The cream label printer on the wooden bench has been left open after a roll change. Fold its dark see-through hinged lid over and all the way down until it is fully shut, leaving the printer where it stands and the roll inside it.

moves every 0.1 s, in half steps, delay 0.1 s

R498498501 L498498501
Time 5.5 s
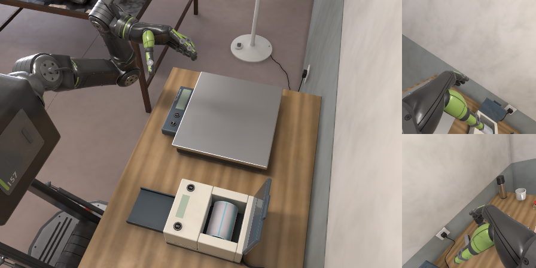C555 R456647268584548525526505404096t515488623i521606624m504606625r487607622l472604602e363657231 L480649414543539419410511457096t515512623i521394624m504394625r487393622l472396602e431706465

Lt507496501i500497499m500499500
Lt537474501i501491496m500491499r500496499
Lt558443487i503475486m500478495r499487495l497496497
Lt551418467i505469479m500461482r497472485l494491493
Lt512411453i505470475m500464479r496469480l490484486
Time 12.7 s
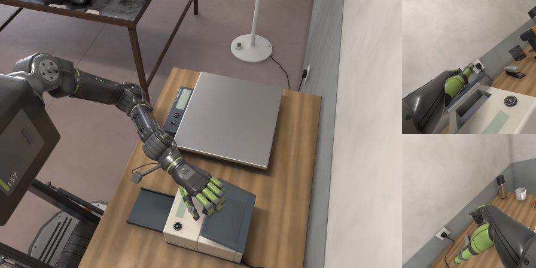C555 R456647268584548525526505404096t515488623i521606624m504606625r487607622l472604602e363656231 L503717343547576455446565553000t564404580i523420605m505416611r487421605l469432591e435718445

L483536506501500502500
L489528504501500502500
L492520503
L497514503
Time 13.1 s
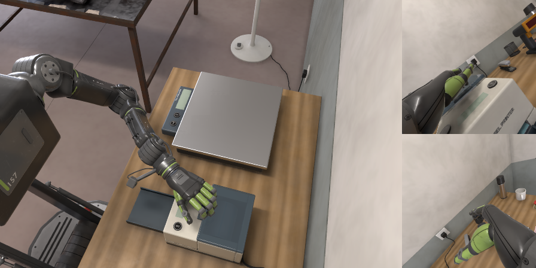C555 R456647268584548525526505404096t515488623i521606624m504606625r487607622l472604602e363657231 L498727344546577456444564553000t564404580i523420605m505416611r487421605l469432591e429722446

L497512503501500502500
Lr500501501
Lm500503501
Lr500503501
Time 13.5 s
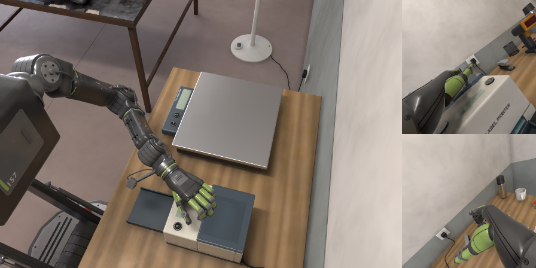C555 R456647268584548525526505404096t515488623i521606624m504606625r487607622l472604602e363656231 L497728345546577456445564553000t564404580i523420605m505414611r487420606l469432591e428722446

hold
L499506503m500504500
L497490503r501503500
L494466506m501505500
L490434519500500500500m500502500
L486414533497500497500m500499500r500499500e524462536
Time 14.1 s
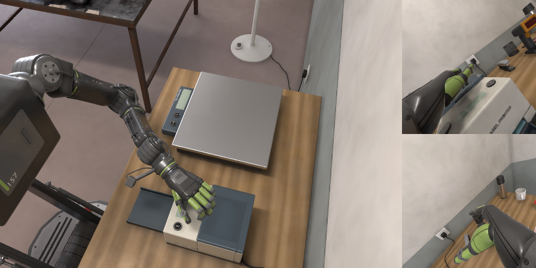C555 R456647268584548525526505404096t515488623i521606624m504606625r487607622l472604602e363657231 L496725345546578456444563554000t564404580i523420605m505417611r487423606l469432591e430721447

L486408545494500496500
L488408555494500494500m500498500
L490418561494502494500
L494430560494502496500
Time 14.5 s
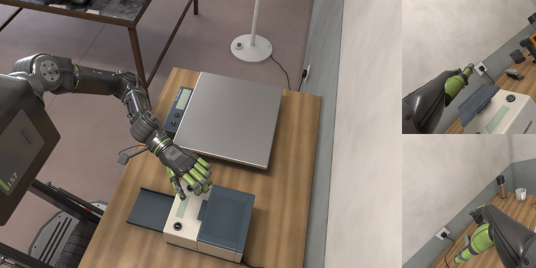C555 R456647268584548525526505404096t515488623i521606624m504606625r487607622l472604602e363657231 L494706354548574454446567551000t564404580i523420605m505417611r487422606l469432591e433712456

L496446548496500495500
L498464535
L498482518497500499500
hold
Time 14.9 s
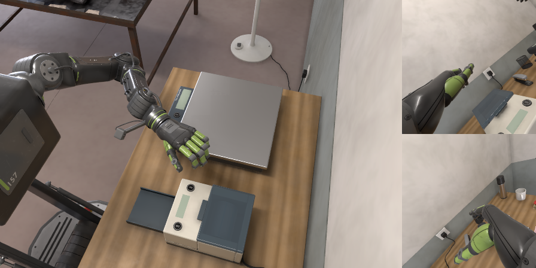C555 R456647268584548525526505404096t515488623i521606624m504606625r487607622l472604602e363657231 L493694364551571451449570550000t564404580i523420605m505416611r487422606l469432591e432703467

hold
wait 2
L499500503
L501500502
hold
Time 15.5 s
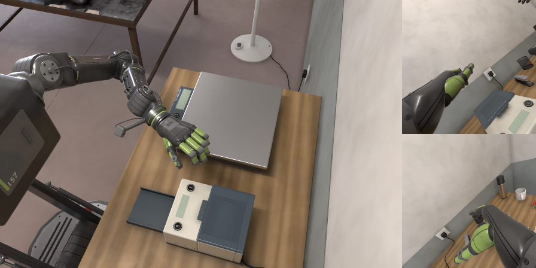C555 R456647268584548525526505404096t515488623i521606624m504606625r487607622l472604602e363657231 L493693365551571451449571549000t564404580i523420605m505416611r487422606l469432591e431703468

hold
hold
hold
hold
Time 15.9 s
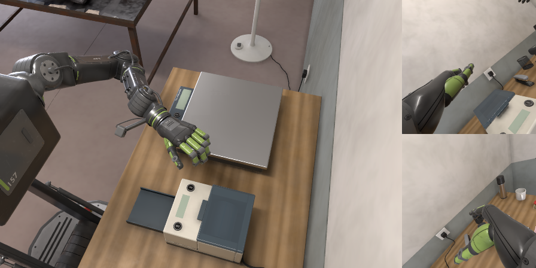C555 R456647268584548525526505404096t515488623i521606624m504606625r487607622l472604602e363657231 L494693365551571451449571549000t564404580i523420605m505416611r487422606l469432591e431703468

hold
hold
hold
hold
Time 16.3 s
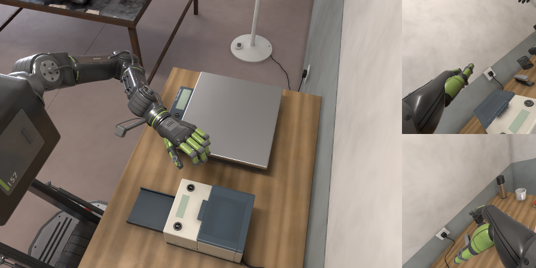C555 R456647268584548525526505404096t515488623i521606624m504606625r487607622l472604602e363657231 L494693365551571451449571549000t564404580i523420605m505416611r487422606l469432591e431703468

done
